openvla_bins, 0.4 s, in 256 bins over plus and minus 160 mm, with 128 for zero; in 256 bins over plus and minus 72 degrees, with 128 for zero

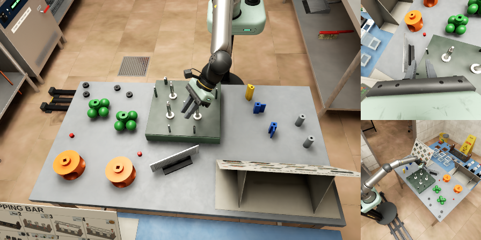R 20 -27 925, -51 74 43, -39 -65 65, 24. Base. Camera 912, -7 -57 -82

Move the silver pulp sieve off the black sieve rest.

151 193 121 120 104 123 55 128 128 128
